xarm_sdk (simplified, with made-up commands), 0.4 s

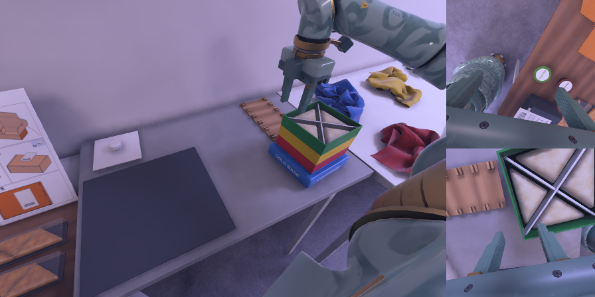R 402 -468 175, 1 0 -100, -98 19 -1, 50. L 285 429 155, -1 0 -100, 100 0 -1, 110. Base. Head -40 46. Camera 181 -52 455, 54 -45 -71, -64 -77 0
right.set_servo_cartesian([401.7, -467.5, 175.4, -179.6, 0.1, -101.2])
right.set_gripper_position(389)
left.set_servo_cartesian([285.3, 429.0, 155.2, -179.5, 0.2, 89.8])
left.set_gripper_position(850)
base.move(0.0, 0.0, 0.0)
head.move(-39.9, 45.6)

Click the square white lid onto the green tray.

right.set_servo_cartesian([430.0, -404.6, 142.8, -179.7, -0.2, -103.7])
left.set_servo_cartesian([285.4, 429.2, 155.1, -179.5, 0.3, 89.8])
base.move(0.1, -0.1, 0.0)
head.move(-39.7, 45.6)
